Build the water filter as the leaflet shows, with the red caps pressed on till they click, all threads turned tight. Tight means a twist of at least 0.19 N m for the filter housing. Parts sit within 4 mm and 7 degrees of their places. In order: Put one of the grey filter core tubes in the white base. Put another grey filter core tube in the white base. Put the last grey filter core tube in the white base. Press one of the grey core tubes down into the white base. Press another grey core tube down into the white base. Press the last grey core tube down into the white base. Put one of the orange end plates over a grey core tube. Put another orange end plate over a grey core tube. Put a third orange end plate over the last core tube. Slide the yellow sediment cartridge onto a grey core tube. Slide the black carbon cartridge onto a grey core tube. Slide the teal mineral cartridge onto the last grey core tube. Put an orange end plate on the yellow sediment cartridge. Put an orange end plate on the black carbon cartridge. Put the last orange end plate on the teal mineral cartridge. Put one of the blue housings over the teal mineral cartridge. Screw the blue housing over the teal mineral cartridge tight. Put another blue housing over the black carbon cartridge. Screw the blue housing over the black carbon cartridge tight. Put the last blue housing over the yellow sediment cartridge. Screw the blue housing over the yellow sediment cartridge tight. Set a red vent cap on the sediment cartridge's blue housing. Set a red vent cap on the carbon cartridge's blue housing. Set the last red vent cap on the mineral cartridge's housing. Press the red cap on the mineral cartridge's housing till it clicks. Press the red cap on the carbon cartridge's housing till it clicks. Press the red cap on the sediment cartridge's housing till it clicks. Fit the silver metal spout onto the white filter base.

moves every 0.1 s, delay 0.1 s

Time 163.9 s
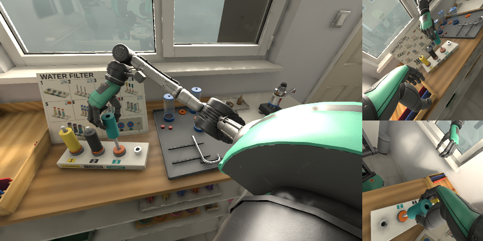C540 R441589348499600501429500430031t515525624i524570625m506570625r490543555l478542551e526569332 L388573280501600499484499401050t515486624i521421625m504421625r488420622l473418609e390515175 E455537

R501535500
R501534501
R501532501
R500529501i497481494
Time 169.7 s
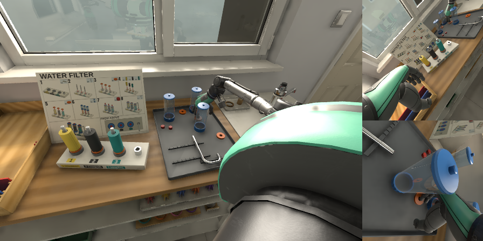C540 R536628417528592529404527506052t515514624i524580625m506580625r490540566l479539560e571563326 L388573280501600499484499401050t515486624i521421625m504421625r488420622l473418609e391515175 E455537

R516500498
R517499498
R516498498e509491498
R513496498
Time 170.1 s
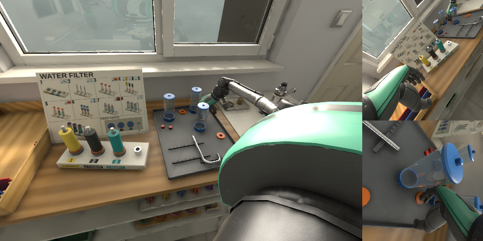C540 R542628416527592529404527506052t515514624i524580625m506580625r490540566l479539560e574562325 L388573280501600499484499401050t515486624i521421625m504421625r488420622l473418609e391515175 E455537

R508493498
R502490499499500501500
R498492500497502503500
R496496501495505506500
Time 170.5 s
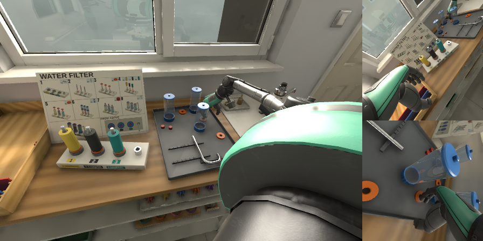C540 R545626415527592529404526506052t515514624i524580625m506580625r490540566l479539560e576559324 L388573280501600499484499401050t515486624i521421625m504421625r488420622l473418609e391515175 E455537

R494500500494507509500
R493501500493508510500
R493500501492508511500
R492500500491508511500
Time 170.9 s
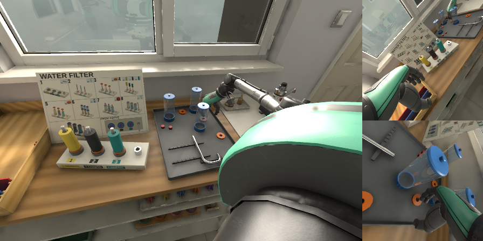C540 R543625415519596519402516513052t515514624i524580625m506580625r490540566l479539560e573561326 L388573280501600499484499401050t515486624i521421625m504421625r488420622l473418609e391515175 E455537

R492500500492509511500
R493501500492509510500
R494501500493507508500
R495500500495505506500
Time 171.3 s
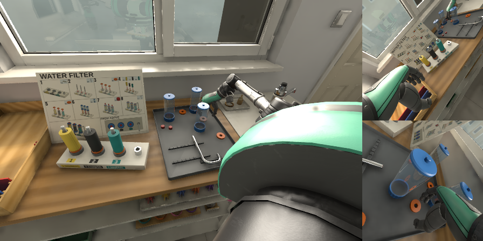C540 R539626415505600506403503524052t515514624i524580625m506580625r490540566l479539560e567563328 L388573280501600499484499401050t515486624i521421625m504421625r488420622l473418609e391515175 E455537

hold
R499500500499501502500
hold
R500500499500500500500
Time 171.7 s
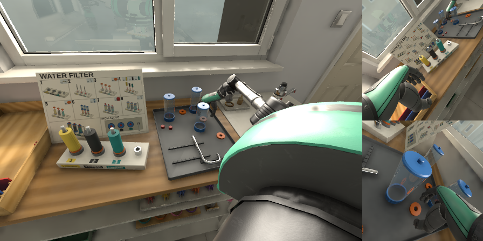C540 R538626414499600501404499528052t515514624i524580625m506580625r490540566l479539560e565564329 L388573280501600499484499401050t515486624i521421625m504421625r488420622l473418609e391515175 E455537

hold
hold
R497508500
R494516499
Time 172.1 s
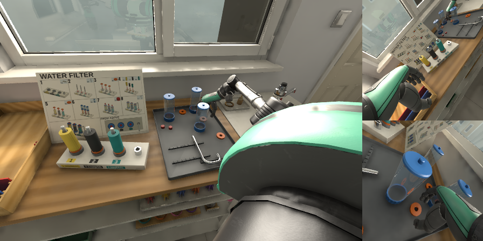C540 R538626414499600501404499528052t515514624i524580625m506580625r490540566l479539560e565564329 L388573280501600499484499401050t515486624i521421625m504421625r488420622l473418609e391515175 E455537

R494518499
R498513500
hold
R500502500
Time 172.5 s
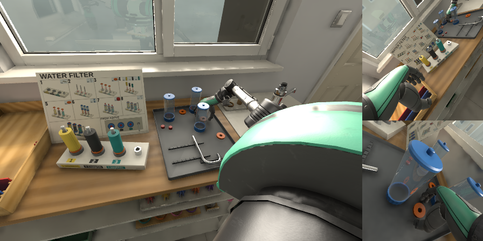C540 R536632414499600501404499528052t515514624i524580625m506580625r490540566l479539560e561566329 L388573280501600499484499401050t515486624i521421625m504421625r488420622l473418609e391515175 E455537

hold
Rt500506500i500494500m500495500
Rt500511500i500489500m500489500
Rt500504500i499499500m500499500
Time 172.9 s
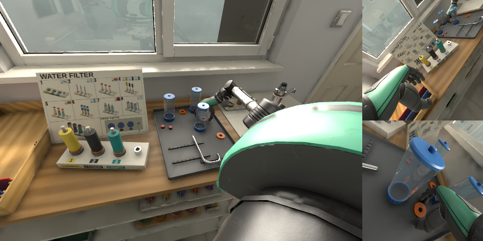C540 R536632414499600501404499528050t515514624i524579625m506579625r490540566l479539560e561566330 L388573280501600499484499401050t515486624i521421625m504421625r488420622l473418609e391515175 E455537

Rt501507500i499499500m500499500r500500497l500500498
Rt501507499i500499499m500499499l500500497
Rr500500497
Ri500498500m500498500r500500497l501501498
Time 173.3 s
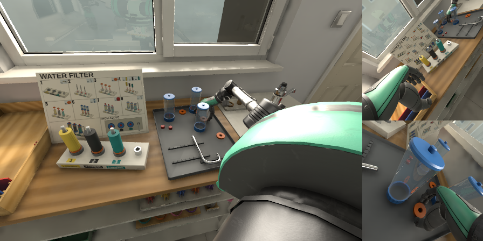C540 R536632414499600501404499528040t515519624i523573625m506574625r490540564l479539558e561566330 L388573280501600499484499401050t515486624i521421625m504421625r488420622l473418609e391515175 E455537

Rl501501498
Rr500501498l500501498
Ri500498500m500498500r500501498
hold
Rt500505500
hold
R500496500i500498500
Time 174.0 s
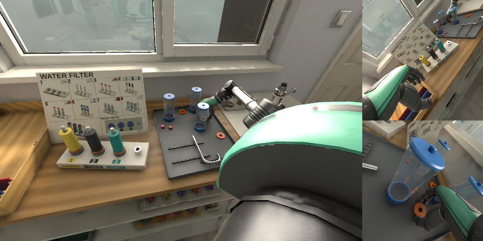C540 R536632414499600501404499528037t515521624i524572625m506573625r490541560l479540555e561566330 L388573280501600499484499401050t515486624i521421625m504421625r488420622l473418609e391515175 E455537

R501489500t500506499i500497499
R503477500500498500500m500497499
R507467499500494500500
R508457498500491500500i499497500
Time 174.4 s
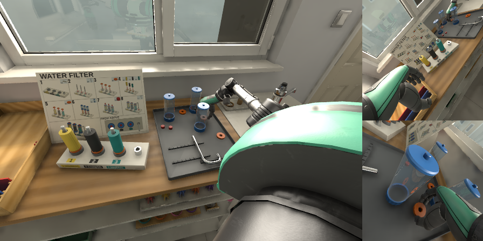C540 R536628414499600501404499527036t515521624i524572625m506573625r490541560l479540555e563565329 L388573280501600499484499401050t515486624i521421625m504421625r488420622l473418609e391515175 E455537

R506448497500490500500t501505499m500498500
R501444495500489500500
R493443492500488500500
R483447488500488500500e506483502
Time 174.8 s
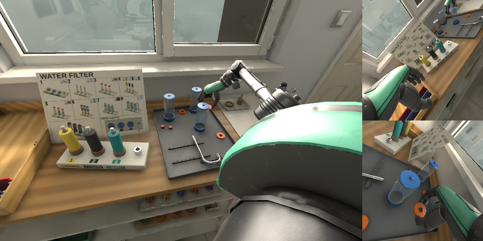C540 R538608413499600501401499514036t515521624i524572626m506573625r490541560l479540555e567558330 L388573280501600499484499401050t515486624i521421625m504421625r488420622l473418609e391515175 E455537

R472453484499488500500t500506499m500497499
R462463481499488500500
R454473480499488500500
R450483479499488500500
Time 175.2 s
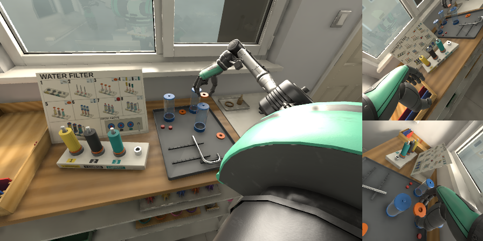C540 R528589407499600501400499496036t515521624i523572626m506573625r490541560l479540555e568553331 L388573280501600499484499401050t515486624i521421625m504421625r488420622l473418609e391515175 E455537

R447490479500488501500
R446495479500488501500
R446498478499488501500
R446500478499488500500
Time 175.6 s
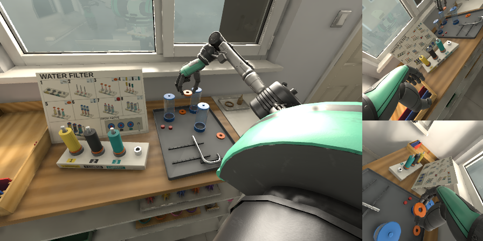C540 R507584399499600501402499479036t515521624i523572626m506573625r490541560l479540555e562556333 L388573280501600499484499401050t515486624i521421625m504421625r488420622l473418609e391515175 E455537

R445502478500488500500
R446501478500488501500
R446501478500488501500e469503504
R447500478500489500500
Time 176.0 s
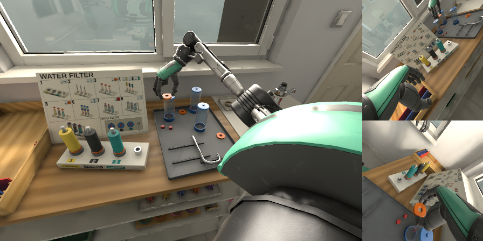C540 R484584390499600500407499463036t515521624i523572626m506573625r490541560l479540555e549559335 L388573280500600499484499401050t515486624i521421625m504421625r488420622l473418609e391515175 E455537

R447500477500491500500
R447500476500494501500
R447501476500497501500
R448500475
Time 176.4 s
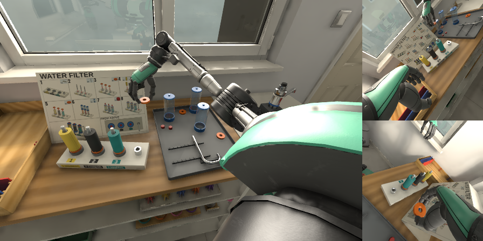C540 R462584380499600500413499451036t515521624i523572626m506573625r490541560l479540555e535560336 L388573280501600499484499401050t515486624i521421625m504421625r488420622l473418609e391515175 E455537

R448500474
R448499474
R448499473t501505499
R449499473
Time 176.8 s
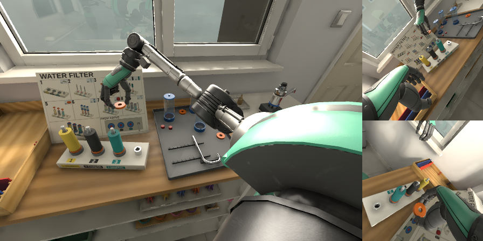C540 R441584370499600500413499450036t515521624i523572626m506573625r490541560l479540555e522560334 L388573280500600499484499401050t515486624i521421625m504421625r488420622l473418609e391515175 E455537

R449499473
R449499473
R449501472
R451504473
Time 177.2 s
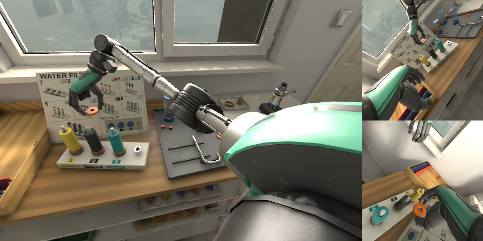C540 R420584359499600500413499450036t516521624i523572626m506572625r490541560l479540555e506558330 L388573280500600499484499401050t515486624i521421625m504421625r488420622l473418609e391515175 E455537

R455507475
R466510481
R480514489
R493513496
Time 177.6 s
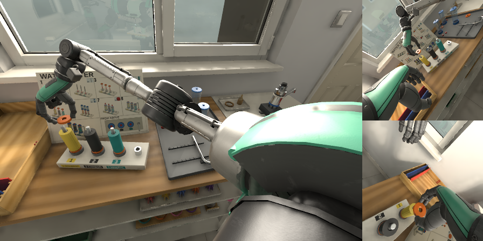C540 R402587348499600500413499450036t516521624i523572626m506572625r490541560l479540555e492553322 L388573280501600499484499401050t515486624i521421625m504421625r488420622l473418609e391515175 E455537

R499507499
hold
hold
Rt499505499
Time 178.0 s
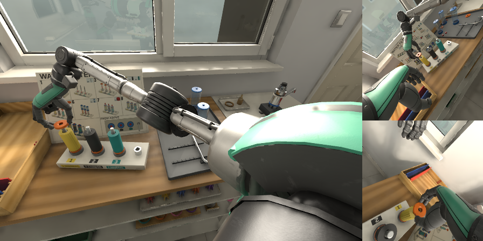C540 R399590347498600500413499450036t516521624i523572626m506572625r490541560l479540555e490553320 L388573280501600499484499401050t515486624i521421625m504421625r488420622l473418609e391515175 E455537

R500502500
R499506500501500499500
R499510500
R500511500
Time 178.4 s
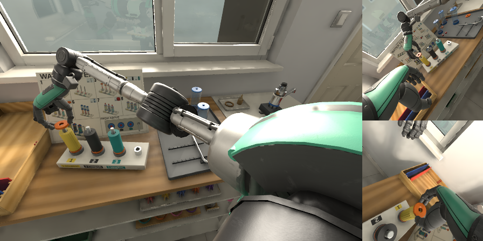C540 R399591347499600501413499450036t515521624i523572626m506572625r490541560l479540555e490554320 L388573280501600499484499401050t515486624i521421625m504421625r488420622l473418609e391515175 E455537

R501511500
R500510500
R500508500
hold
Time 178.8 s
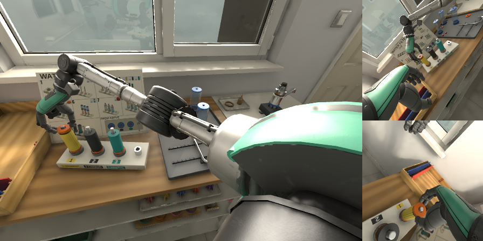C540 R399596347499600501413500450036t514521624i523572626m506572625r490541560l479540555e490555320 L388573280501600499484499401050t515486624i521421625m504421625r488420622l473418609e391515175 E455537

hold
Rt501505500
hold
Rt501503500i500499500m500499500
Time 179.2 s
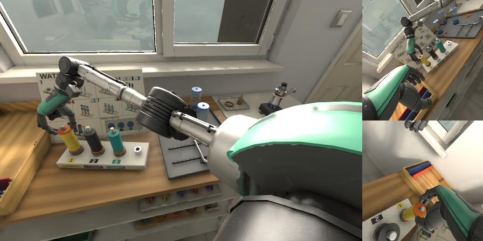C540 R399597347499600501413500450036t514521624i523572626m506572625r490541560l479540555e490556320 L388573280501600499484499401050t515486624i521421625m504421625r488420622l473418609e391515175 E455537

R500499500t500500499i500501500m500501500
Rt500499499
R500498500t499498500i500502500m500502500
Rt500498500i500502500m500502500
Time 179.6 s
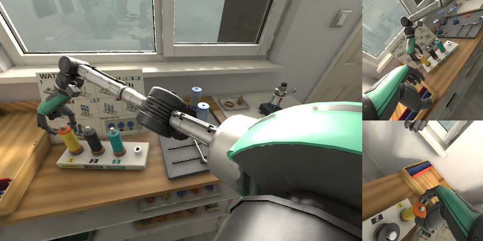C540 R399597347499600501413500450038t515520624i524573626m506573625r490541560l479540555e490555319 L388573280501600499484499401050t515486624i521421625m504421625r488420622l473418609e391515175 E455537

R500498500t500497500i500504500m500503500
R501493500t500495500i500506500m500505500r500500502l500500502
R501484500m500505500r500500503l500500503
R508477500500497500500r500500503e508494508
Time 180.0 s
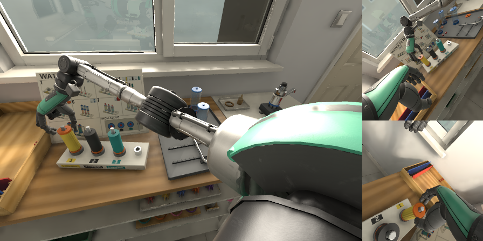C540 R399596347499600501413500450046t515516624i524577626m506577625r490541560l478540555e490555320 L388573280501600499484499401050t515486624i521421625m504421625r488420622l473418609e391515175 E455537

R520474498500494500500e520501515
R537479498500491500500r500500502l500500501
R550487498499488500500l500500501
R558495501499487500500r500500502
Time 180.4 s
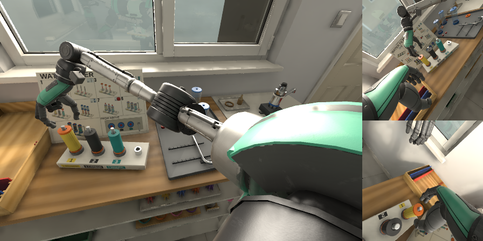C540 R407587347499600502417500444051t514514624i524580626m506580625r490541564l478540558e498556325 L388573280501600499484499401050t515486624i521421625m504421625r488420622l473418609e391515175 E455537

R560500502499487499500
R560504503499487499500r500499501l501499501
R559507503499487499500
R559510504499486499500
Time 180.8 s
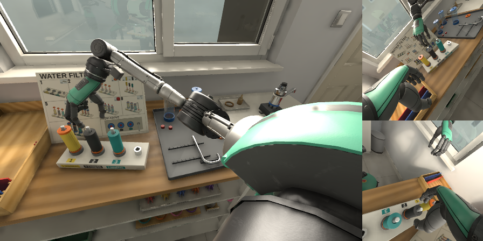C540 R430586348498600501428500430052t514514624i524580626m506580625r490541566l478540559e516564331 L388573280501600499484499401050t515486624i521421625m504421625r488420622l473418609e391515175 E455537

R559511505499486499500
R559511507499487499500
R559512508499487499500
R558513509499487500500e544494501
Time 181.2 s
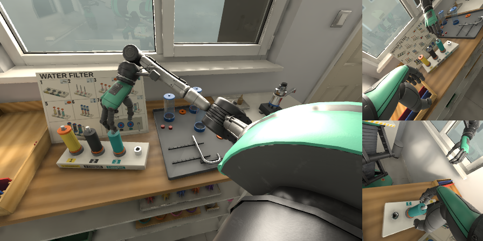C540 R454590350499600501443500418052t515514624i524580626m506580625r490540566l479539559e534568333 L388573280501600499484499401050t515486624i521421625m504421625r488420622l473418609e391515175 E455537

R558514509499487500500e545488501
R558515511499487499500e541488498
R557516512499487499500e537487497
R556516514499488500500e536483497
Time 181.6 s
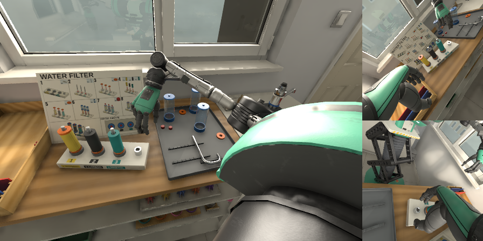C540 R477596354499600501459500409052t515514624i524580626m506580625r490540566l479539559e551566333 L388573280501600499484499401050t515486624i521421625m504421625r488420622l473418609e391515175 E455537

R556518515500490500500e534484495
R555518516500494499500e530486493
R553518517500497499500
R553519517
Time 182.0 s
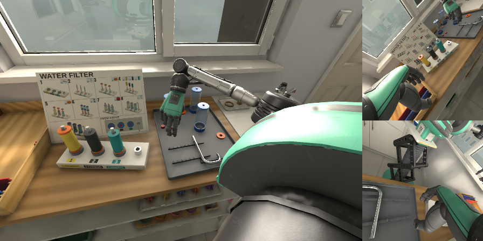C540 R500603360499600500471500404052t514514624i524580626m506580625r490540566l479539559e566559330 L388573280501600499484499401050t515486624i521421625m504421625r488420622l473418609e391515175 E455537

R553520519
R552520520
R551521521
R551521521
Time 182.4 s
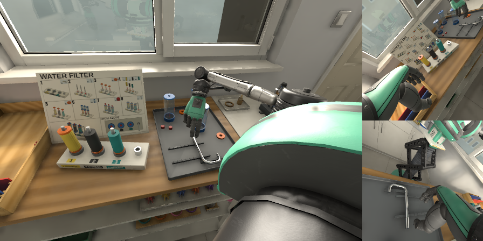C540 R522611367499600500472500404052t514514624i524580626m506580625r490540566l479539559e574554327 L388573280501600499484499401050t515486624i521421625m504421625r488420622l473418609e391515175 E455537

R551520521500500500500
R549520522
R546520522
R537517519
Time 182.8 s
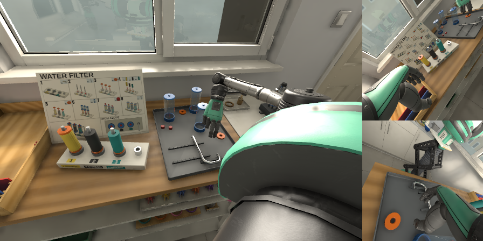C540 R543620376498600500472499404052t515514624i524580626m506580625r490540566l479539559e575555327 L388573280501600499484499401050t515486624i521421625m504421625r488420622l473418609e391515175 E455537

R524514514
R512510509
hold
hold
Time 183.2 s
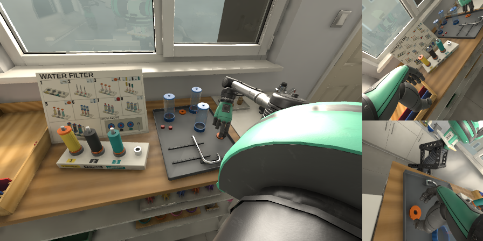C540 R554626382498600499472499404052t515514624i524580626m506580625r490540566l479539559e569559329 L388573280501600499484499401050t515486624i521421625m504421625r488420622l473418609e391515175 E455537

hold
hold
R499508500
R498516500501501499500
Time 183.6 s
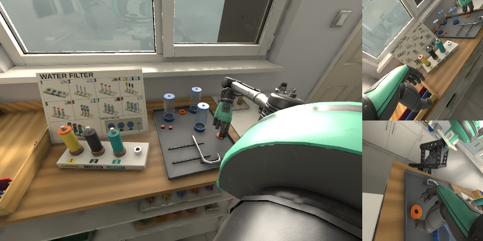C540 R554626382499600500472499404052t515514624i524580626m506580625r490540566l479539559e568559329 L388573280501600499484499401050t515486624i521421625m504421625r488420622l473418609e391515175 E455537

R497517500
R499512500501500500500
R500506500
hold
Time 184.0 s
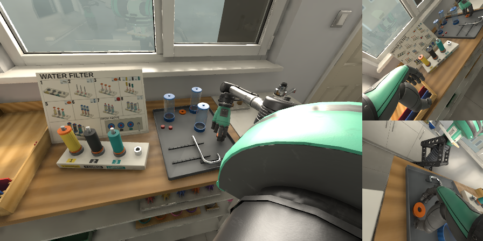C540 R554633382499600501472500404052t515514624i524580626m506580625r490540566l479539559e566562329 L388573280501600499484499401050t515486624i521421625m504421625r488420622l473418609e391515175 E455537

Ri500501500
hold
Rt500506500i500494500m500495500
Rt500511500i500489500m500489500
Rt501503500i500498500m500499500
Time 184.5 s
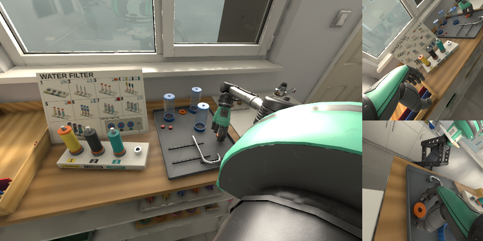C540 R554633382499600500472500404047t515516624i524579626m506578625r490540566l479539559e566562329 L388573280501600499484499401050t515486624i521421625m504421625r488420622l473418609e391515175 E455537

Rt501504499i500496499m500499499r500500498l500500498
Rt500505499i500497499m500498499r500500497
Rt500505500i500496500l500500497
Rr500500497
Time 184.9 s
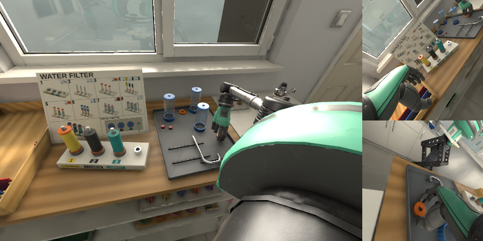C540 R554633382499600501472500404038t515522624i524575625m506574625r490540564l479539557e566562329 L388573280501600499484499401050t515486624i521421625m504421625r488420622l473418609e391515175 E455537

Rl500501498
Rt500504499i500496499r500501498
Rm500497500l500501499
Rr499501499
hold
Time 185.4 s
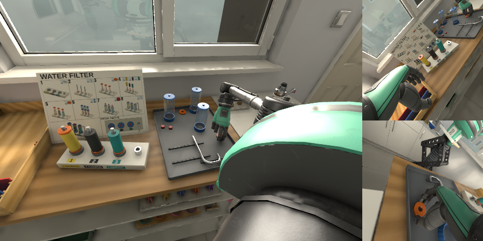C540 R554633382499600501472500404037t515522624i524574625m506574625r491541561l479540555e566562329 L388573280501600499484499401050t515486624i521421625m504421625r488420622l473418609e391515175 E455537

hold
R501493500
R500485499
R495478494t501504500r500501499
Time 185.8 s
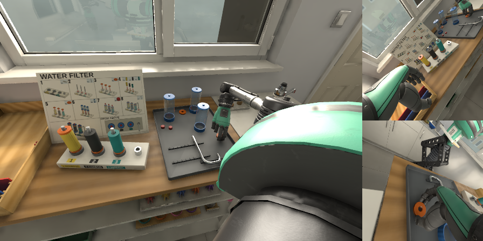C540 R554632382499600501472501404037t515522624i524573625m506574625r490541561l478540555e567562329 L388573280501600499484499401050t515486624i521421625m504421625r488420622l473418609e391515175 E455537

R487476488i499498500
R472474483e520481495
R459474481m500499499
R450475480
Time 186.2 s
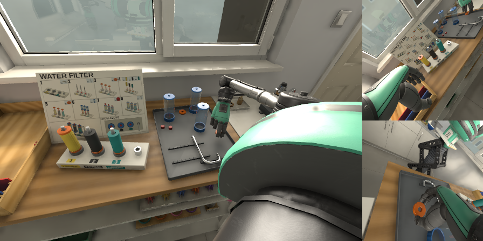C540 R548622379500600501472501404037t516522624i524573625m506573625r490542560l478540555e574556327 L388573280501600499484499401050t515486624i521421625m504421625r488420622l473418609e390515175 E455537

R448477481t500505499i500497500m500498500
R446479481m500498500
R446479482
R446479483
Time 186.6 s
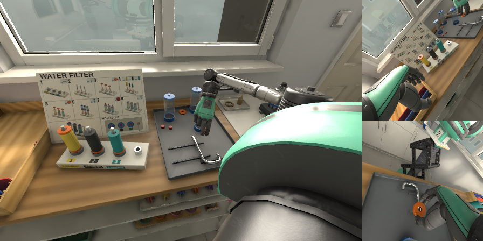C540 R527613371500600501472501404037t515522624i524573626m506573625r490542560l478540555e575554327 L388573280501600499484499401050t515486624i521421625m504421625r488420622l473418609e391515175 E455537

R446480484499501500500
R446481484499506500500
R447481485500511501500
R448481487500516501500e482505506
